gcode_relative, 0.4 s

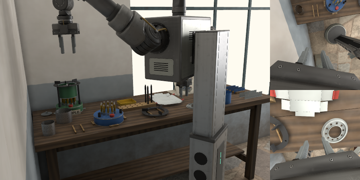R 238 -485 103, 0 0 -100, -39 -92 0, 44. L 431 350 494, 0 0 -100, -80 -61 0, 41. Base. Camera -462 1057 582, 58 -78 -25, -81 -59 -3

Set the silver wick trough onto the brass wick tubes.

T1 G91 G1 X-30.9 Y-34.5 Z-54.6 A0.1 B0.2 C-0.1 S44.4
